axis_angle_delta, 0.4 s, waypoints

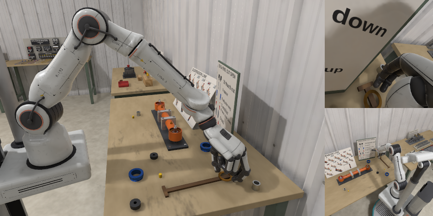R 653 -299 32, -1 1 -100, 49 -87 -1, 47, tips 22 33 176, 33 100 178, 9 101 177, -14 57 93, -30 55 84. Base. Camera 201 -772 549, 36 85 -38, 92 -40 -3

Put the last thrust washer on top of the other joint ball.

position: 0.0 0.0 -0.5; rotation: -0.79 -0.21 0.57 0.4; gripper: 4.4; thumb: 0.0 0.0 0.0; index: 0.0 0.0 0.0; middle: 0.0 -0.1 0.1; ring: 0.0 0.0 0.0; little: 0.0 0.0 0.0
base: 0.0 0.0 0.0
